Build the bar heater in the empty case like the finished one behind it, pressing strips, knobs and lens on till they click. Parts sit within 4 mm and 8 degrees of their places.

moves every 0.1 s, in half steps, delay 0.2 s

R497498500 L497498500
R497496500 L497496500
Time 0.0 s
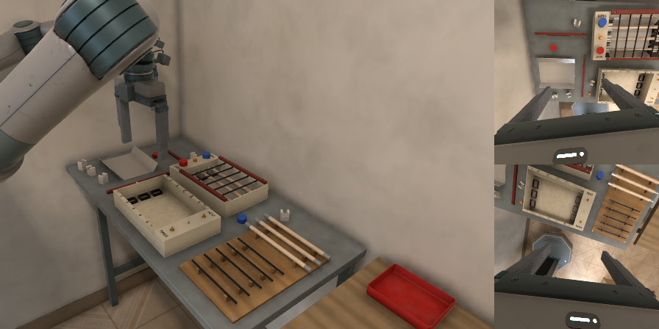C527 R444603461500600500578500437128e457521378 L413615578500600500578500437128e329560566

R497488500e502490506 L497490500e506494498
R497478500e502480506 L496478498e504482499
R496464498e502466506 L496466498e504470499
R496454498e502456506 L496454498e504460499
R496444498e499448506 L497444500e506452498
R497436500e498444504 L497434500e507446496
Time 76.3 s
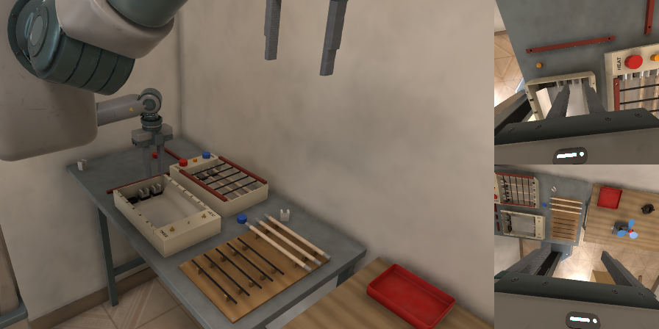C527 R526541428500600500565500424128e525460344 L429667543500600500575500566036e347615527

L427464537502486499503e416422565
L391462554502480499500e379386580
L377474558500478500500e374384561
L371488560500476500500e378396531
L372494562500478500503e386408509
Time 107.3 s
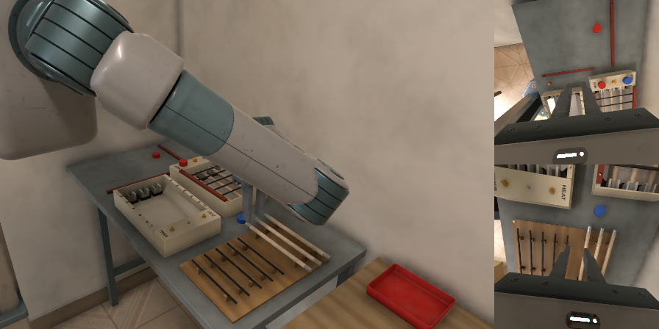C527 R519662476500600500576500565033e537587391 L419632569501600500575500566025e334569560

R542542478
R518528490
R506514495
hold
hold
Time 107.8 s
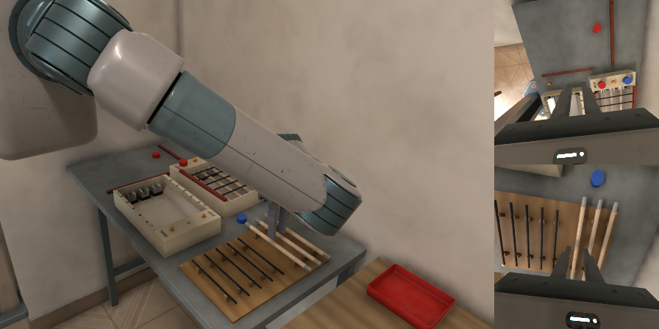C527 R531670470500600499575501566030e538587387 L419632569500600500575500566025e334569560

hold
R499514496
R499530496
R499542496
R499542496
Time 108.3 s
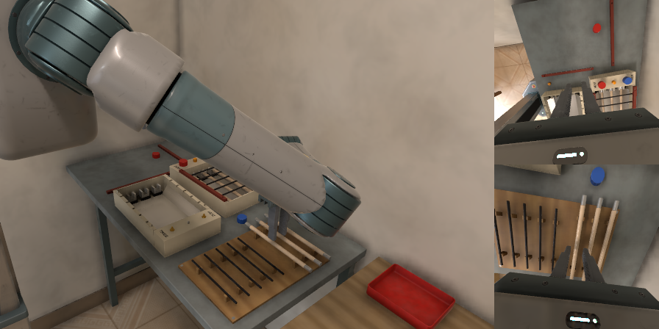C527 R531672470500600500576500566030e537588387 L419632569500600500575500566025e334569560

R500538497
R500532497
R500522497
hold
hold
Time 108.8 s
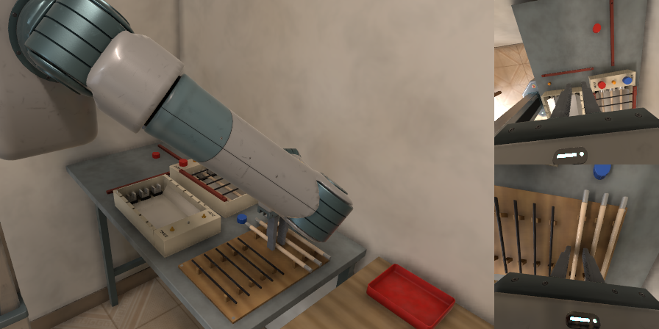C527 R531680470500600499576501566030e535591387 L419632569501600500575500566025e334569560

R500498497502500499479
hold
hold
hold
R500496497
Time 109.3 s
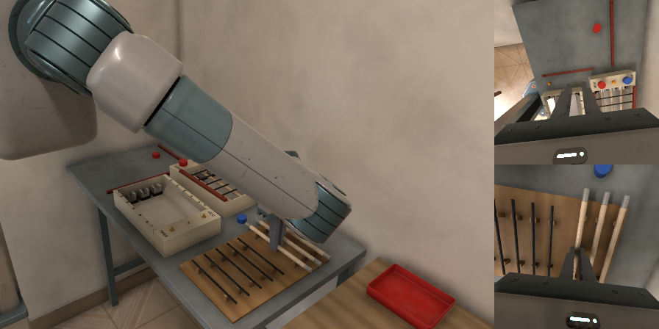C527 R531680470500600500575500566011e535591387 L419632569500600500575500566025e334569560

R499480498
R497458500
R485430504
R468410508
R434412518e513478525
R406426528
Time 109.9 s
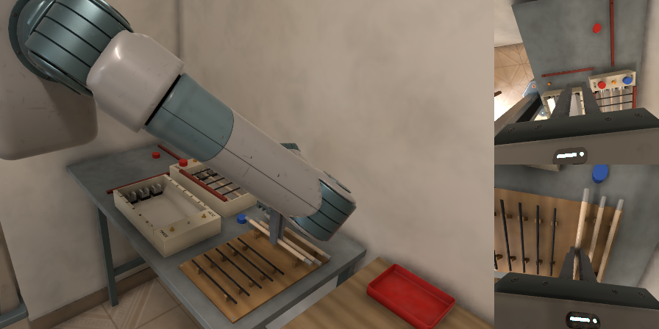C527 R529671471501600500576499566011e537589387 L419632569500600500575500566025e334569560

R383454537
R373472541
R367486543
R365494542
R365498542
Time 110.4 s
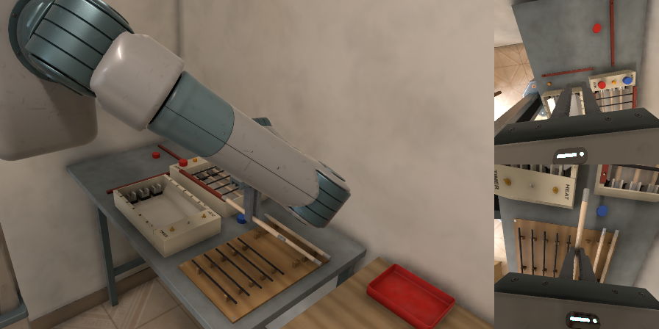C527 R507661478501600500576499566011e534590398 L419632569500600500575500566025e334569561

R367498540500500503500
R367498543
R368498542
R367498543
R367498540
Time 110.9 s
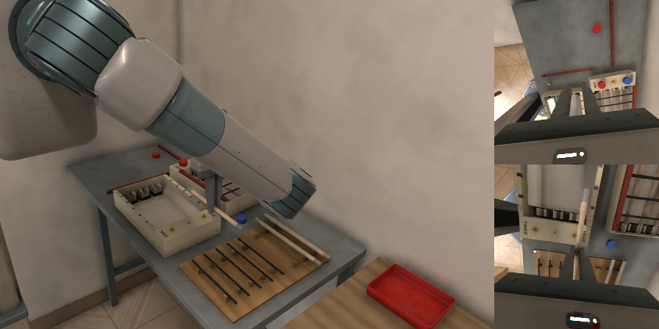C527 R479661488500600500576500565011e521598415 L419632569500600500575500566025e334569561

R365498542
R367498540
R367500543
R370504541
R379514538
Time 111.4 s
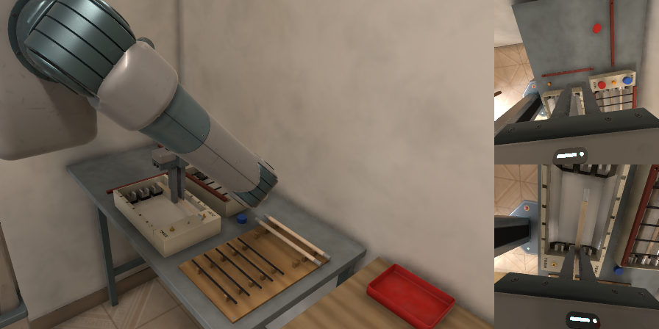C527 R448661499500600499576501565011e503603432 L419632569500600500575500566025e334569561

R393524534
R424536521
R458536512
R484526503
hold
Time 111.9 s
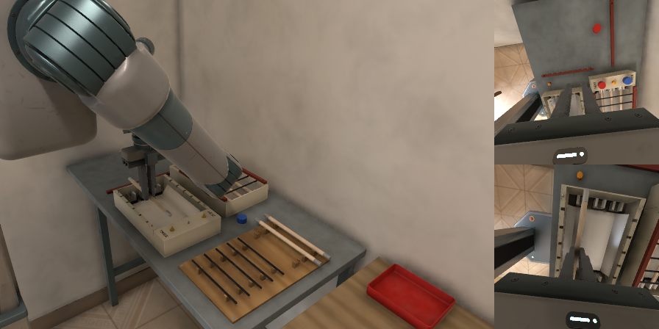C527 R431667505500600499576501565011e487606441 L418632569501600500575500566025e334569561

hold
hold
hold
hold
hold
hold
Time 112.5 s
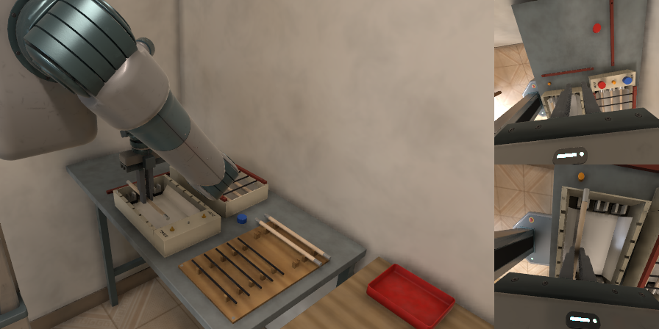C527 R430669505500600500576501566011e486606441 L419632569501600500575500566025e334569561

R499508496
R499518496
R501534494
R500540497502500499500
R502542496
R500538497
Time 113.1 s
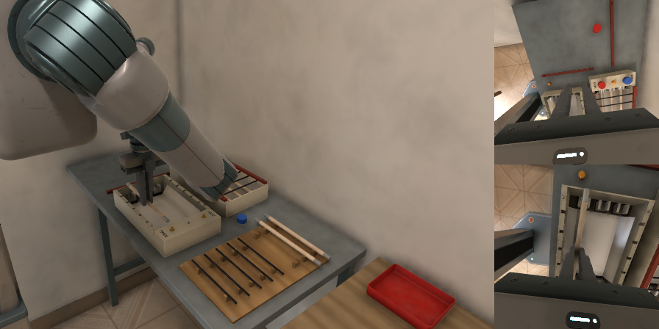C527 R430673505500600500576500566011e485608440 L419632569501600500575500566025e334569561

R500532497
R499526498
R499516498
hold
hold
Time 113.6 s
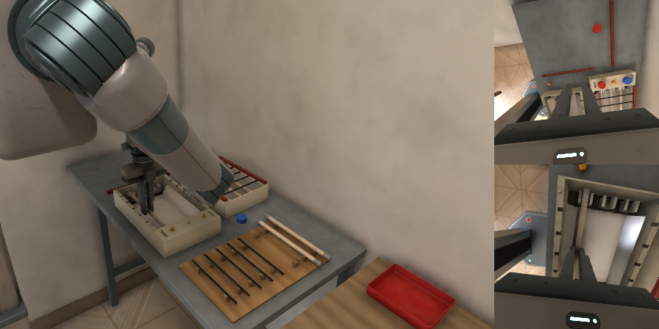C527 R430680505500600500576500566011e484609438 L419632569500600500575500566025e334569561

hold
R500500497500500500510
hold
hold
hold
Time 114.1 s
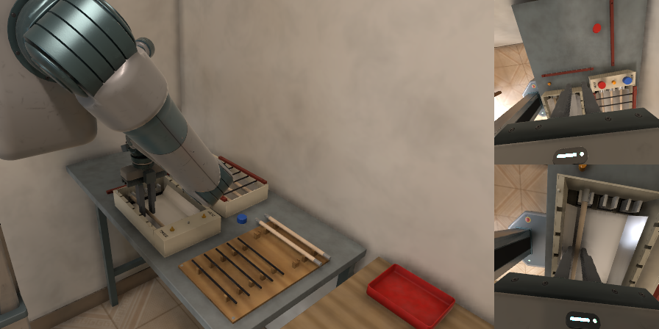C527 R430681505500600500576500566021e483609438 L419632569500600500575500566025e334569561

R500488497
R500470497
R500444497
R500418497e519476520
R520408493e534470516
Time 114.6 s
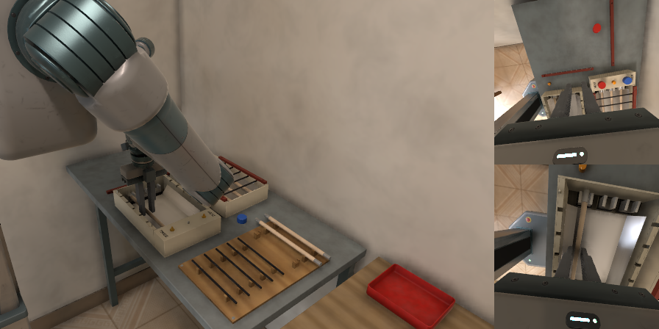C527 R430677505500600500576500566021e484609439 L419632569501600500575500566025e334569561

R554416484e558470501
R592438476
R617462468
R630480465500500500503
R634492464
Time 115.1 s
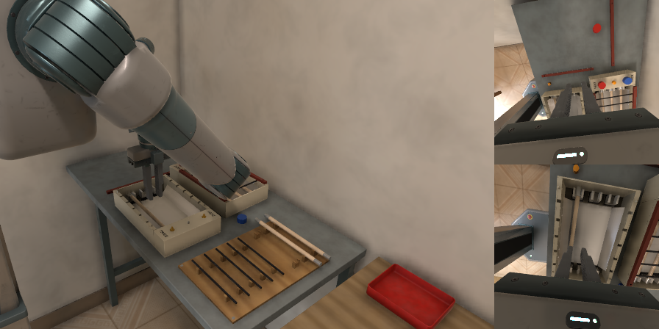C527 R445661501500600500576500566022e497604437 L419632569501600500575500566025e334569561

R633496463
R633498463
R634498464
R637498464
R634500464500500500503
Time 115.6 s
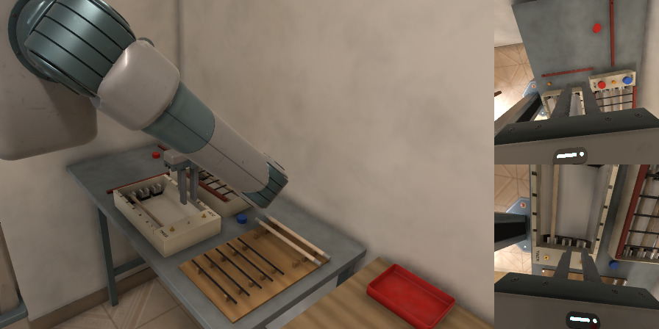C527 R471661494500600500576500566024e516599422 L419632569501600500575500566025e334569561

R634498464
R634498464
R636498463
R634498464
R634498464
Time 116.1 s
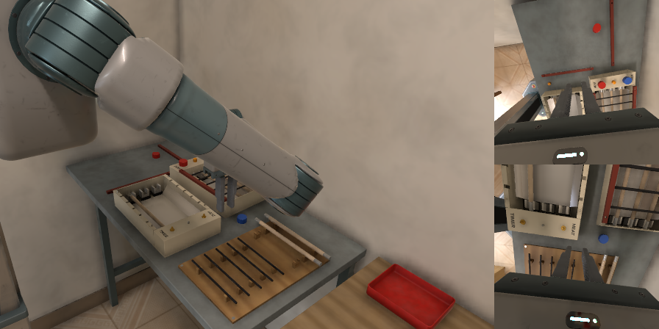C527 R502661486500600500576500566027e529593407 L419632569501600500575500566025e334569561

R634502464
R634506464500500500503
R627516465
R612528469
R588538474
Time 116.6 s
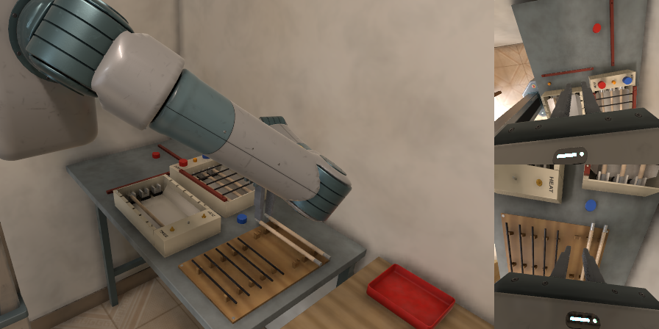C527 R527662480499600500575500566030e537586395 L419632569501600500575500566025e334569561

R554542484
R528534490
R509520495
hold
hold
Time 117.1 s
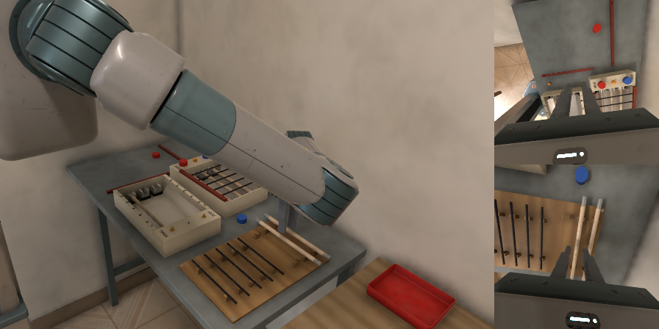C527 R539670477499600500575500566030e538586392 L419632569500600500575500566025e334569561

hold
R500514497
R500530497
R499542496
R499542496
R502538496
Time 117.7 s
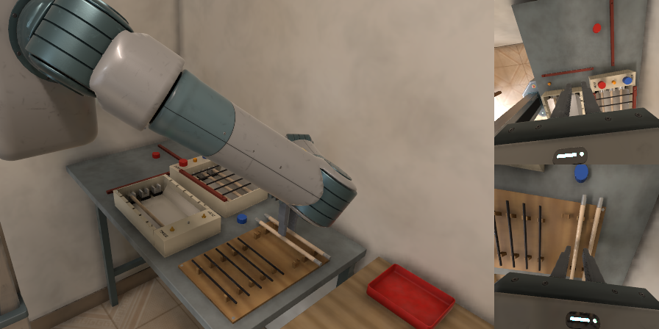C527 R539673477500600500576500566030e536588393 L419632569500600500575500566025e334569560

R500532497
R500522497
hold
hold
R499498498500500500479
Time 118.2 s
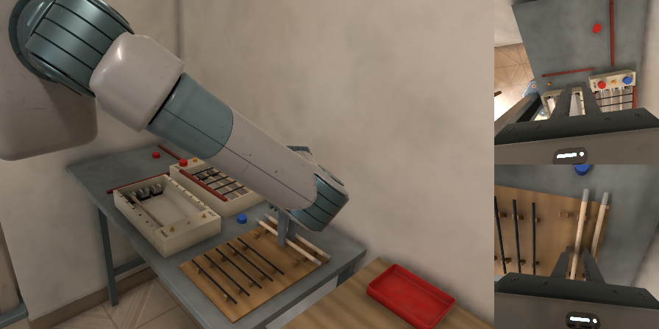C527 R539680476500600500575500566030e534591394 L419632569501600500575500566025e334569561

hold
hold
R500498497
R500496497
R500480497
R499460498
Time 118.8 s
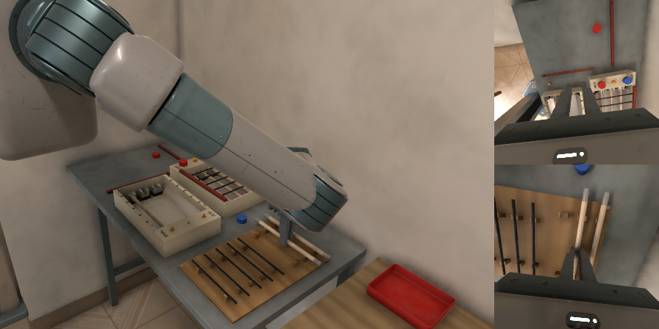C527 R539680476500600500575500566011e534591394 L419632569500600500575500566025e334569561

R487430503e520470499
R468410508
R437410521
R408426530
R384452539
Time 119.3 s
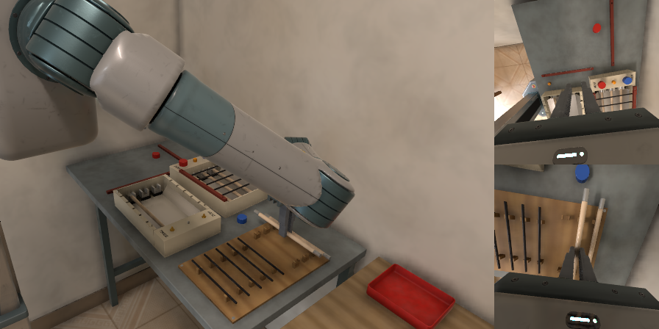C527 R536669478500600500576500566011e538586394 L419632569500600500575500566025e334569560

R374472542
R370488543
R367494543
R367498543
R367498543
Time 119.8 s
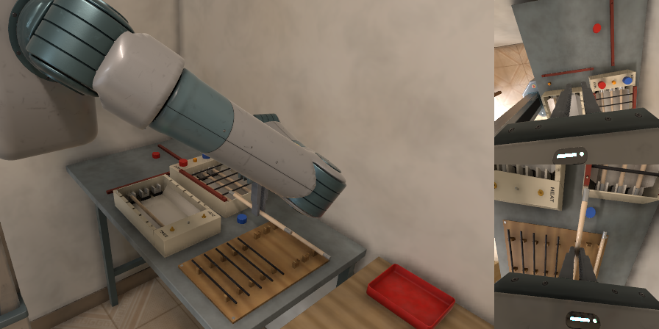C527 R512661486500600500576500566011e532590405 L419632569500600500575500566025e334569560

R367498543
R368498542
R370498543
R370498543
R368498545
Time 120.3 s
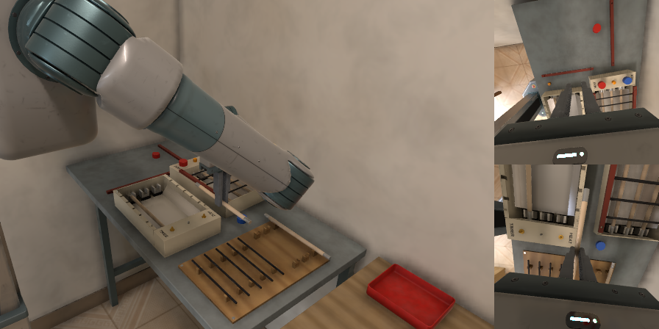C527 R484661496500600500576500566011e519596421 L419632569500600500575500566025e334569561

R368498545
R368500545
R370504543e411508574
R379516538
R395526533
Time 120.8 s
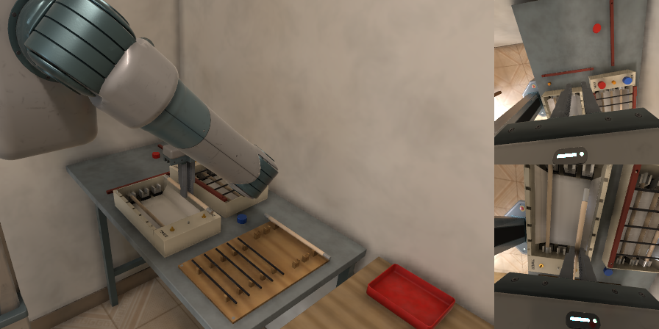C527 R454662507500600500575500566011e502600437 L419632569500600500575500566025e334569561

R427534522
R461534512
R484524503
R496512498
hold
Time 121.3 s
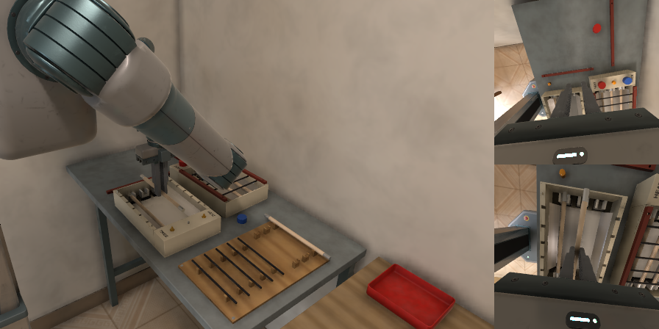C527 R440667512500600499575500566011e490602444 L419632569501600500575500566025e334569561

hold
hold
hold
hold
R502508499
R503518497
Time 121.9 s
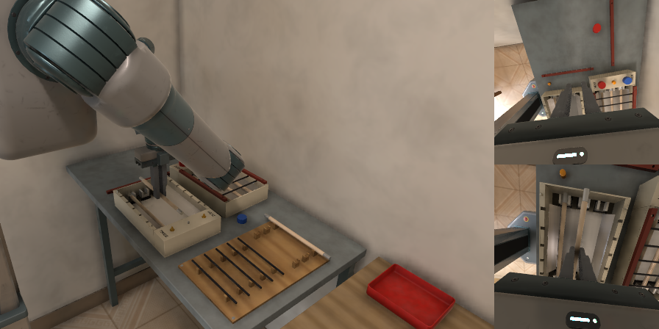C527 R439669513500600500575500566011e490602443 L419632569501600500575500566025e334569561

R500532497
R500540497
R499542496
R499538496
R500532497
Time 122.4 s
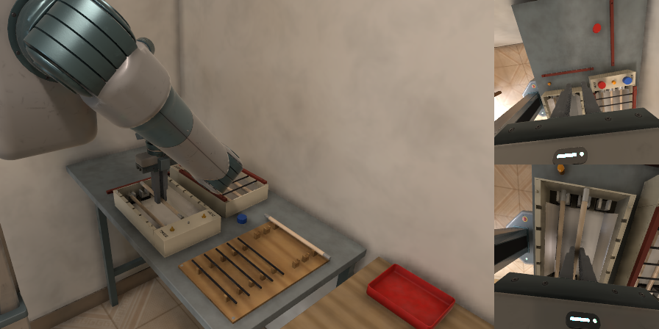C527 R440676513500600500575501566011e488604442 L419632569501600500575500566025e334569561

R500526497
R500516497
hold
hold
hold
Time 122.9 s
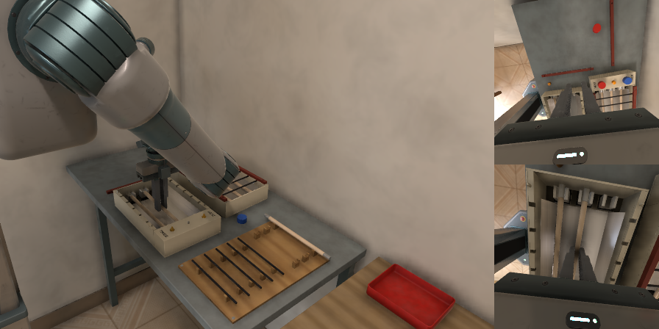C527 R440680513500600500576500566011e486605441 L419632569500600500575500566025e334569561

R500500497500500500510
hold
hold
R499498498
R499494498
R499480498
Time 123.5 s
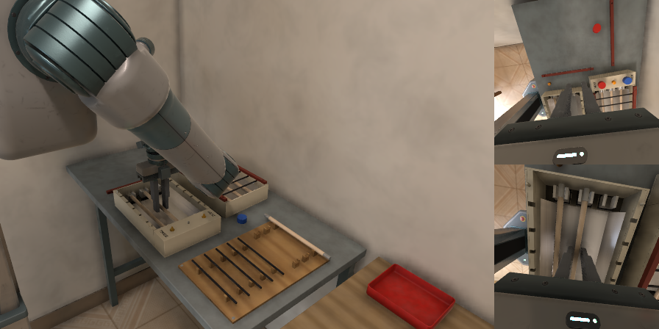C527 R440681513500600500576500566021e486606442 L419632569500600500575500566025e334569561

R500460497
R500432497
R507412496
R537410488
R571424480
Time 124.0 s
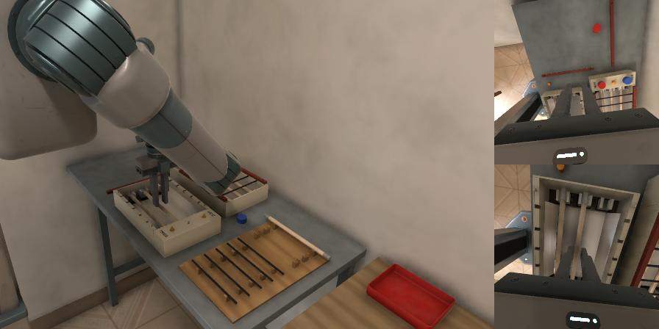C527 R440671513500600500576500566021e489603443 L419632569501600500575500566025e334569561

R604450468
R622470466500500500503e592476455
R630486462e593476446
R633494463
R633498463
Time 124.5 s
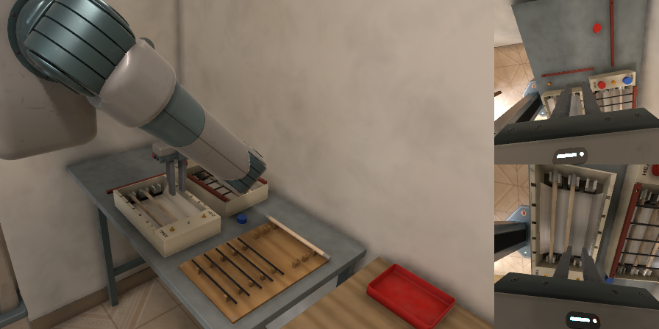C527 R462661506500600500575500566024e506599435 L419632569501600500575500566025e334569561

R631498461
R633498463
R634498461499500498503
R634498461
R633498463
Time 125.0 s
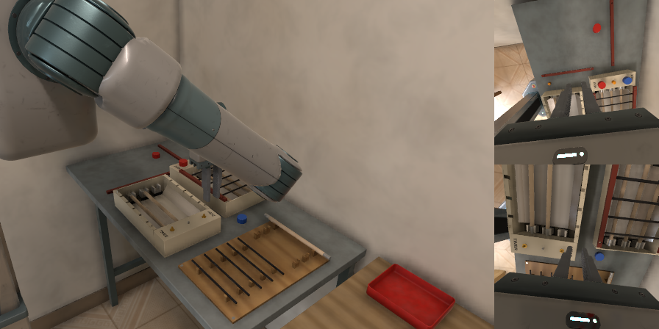C527 R488661500500600500575500566027e522594421 L419632569501600500575500566025e334569561

R633498463
R633498463
R633498460
R634500461502500499503
R633504463
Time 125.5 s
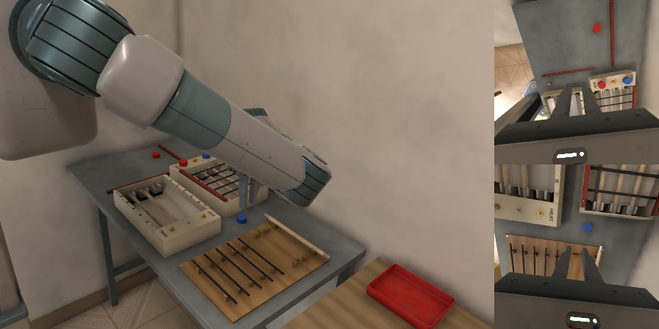C527 R515661492500600499575500566027e532588409 L419632569501600500575500566025e334569561

R630510462
R617522465
R599536469
R569542479
R541540487
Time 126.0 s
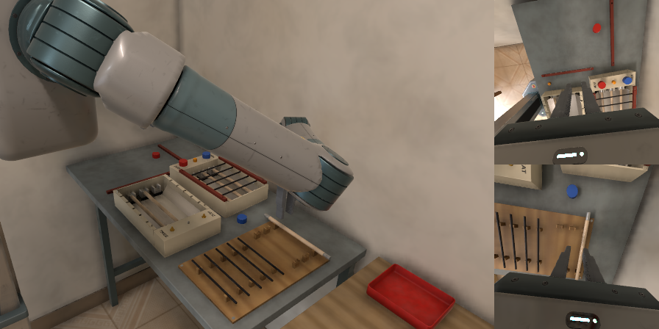C527 R541664485500600500575500566030e538584400 L419632569500600500575500566025e334569561

R516526494
hold
R500502497
hold
hold
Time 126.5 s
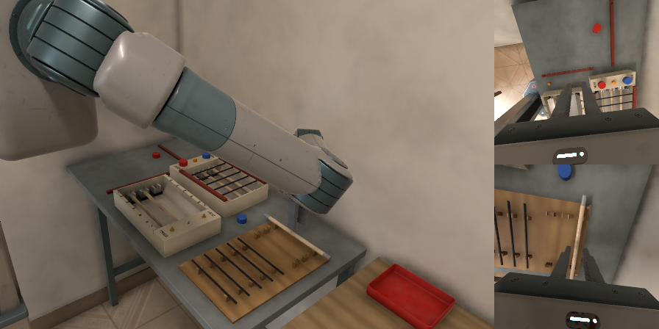C527 R546670483500600500575500566030e537585400 L419632569501600500575500566025e334569561

hold
R500514497
R499528496
R499540496
R499542496
R499540496
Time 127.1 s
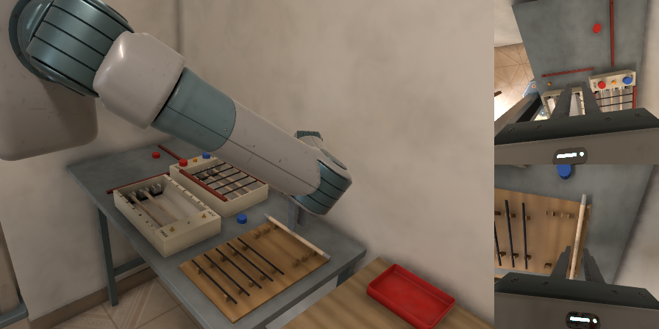C527 R547674483500600500575500566030e536587400 L419632569500600500575500566025e334569561

R499534496
R499520496
hold
R500502497500500500500
R500500497500500500479
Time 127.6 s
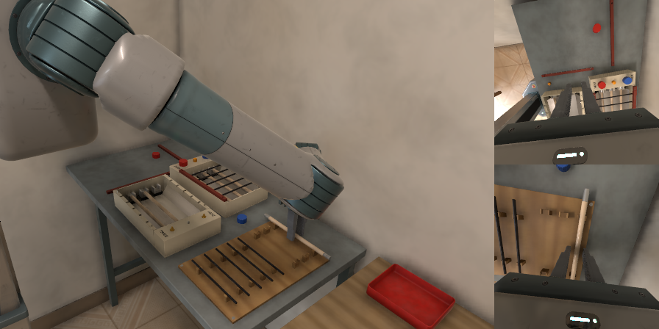C527 R546680483500600500575500566030e534589401 L419632569500600500575500566025e334569561

hold
hold
hold
R500494497
R500480497
R497460500e514480498
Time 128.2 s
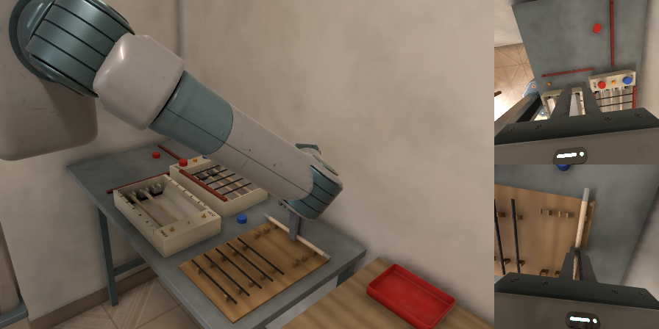C527 R547681483500600500575500566011e534589401 L419632569500600500575500566025e334569561

R487430503
R469410510
R439410520
R409426531
R385452541
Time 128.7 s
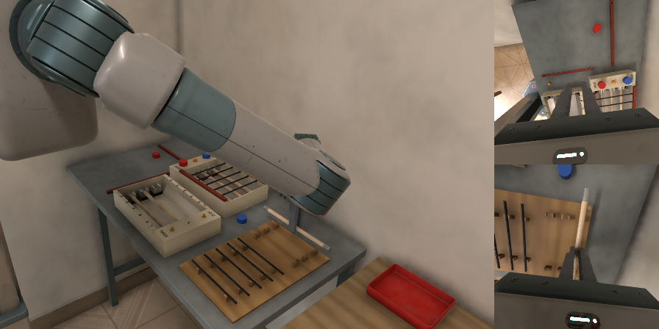C527 R542667484501600500576499566011e537584400 L419632569500600500575500566025e334569561

R375472544
R371486545
R371494545
R371498545
R370498543
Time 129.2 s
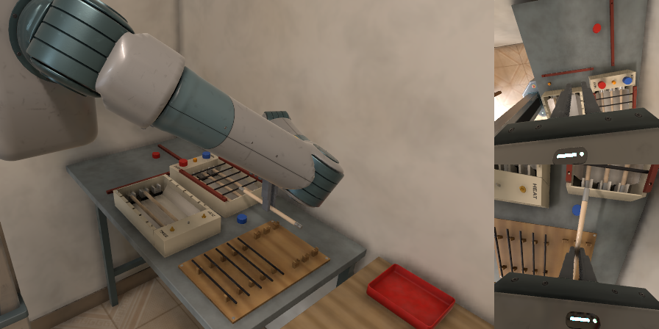C527 R520661493501600500575500566011e532588410 L419632569500600500575500566025e334569561

R369498546e445520572
R368498545e442518574
R369498546
R369498546
R369498546
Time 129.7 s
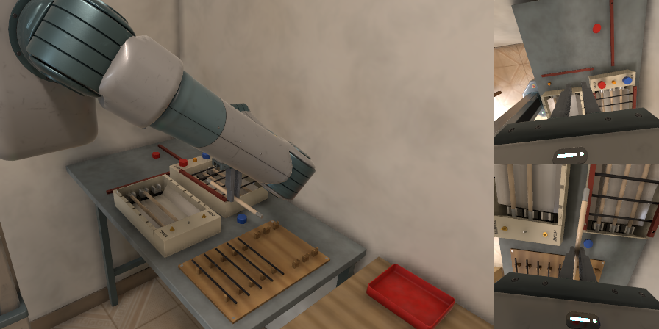C527 R493661504501600500576500566011e521592425 L419632569500600500575500566025e334569561

R371498545501500502500
R371500545
R372504544
R381514542
R397526536
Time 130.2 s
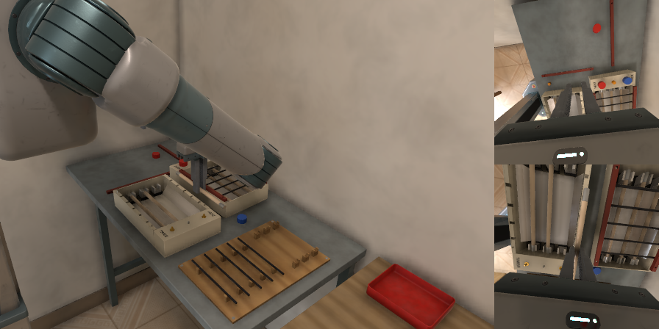C527 R466661514500600500576500566011e504596440 L419632569500600500575500566025e334569561

R428534523
R461536512
R484524503
hold
R499502498
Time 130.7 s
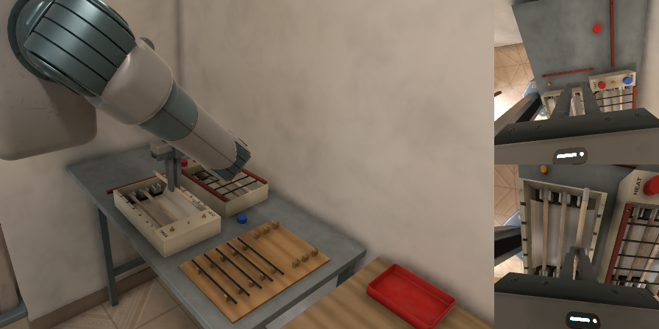C527 R449668520500600500576500566011e492598447 L419632569501600500575500566025e334569561

hold
hold
hold
hold
hold
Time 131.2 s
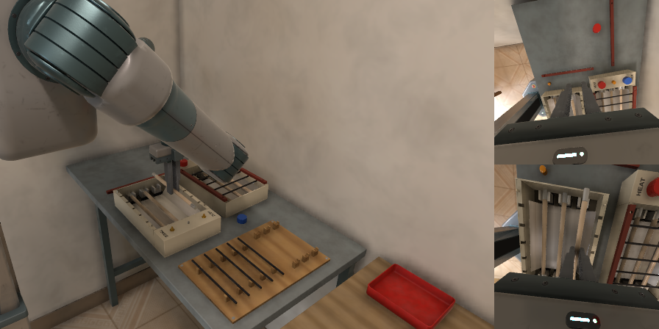C527 R448669521500600500575500566011e491598447 L419632569500600500575500566025e334569561

R502506496
R502518496
R502532496
R500540497
R500542497
R500538497
R499532496
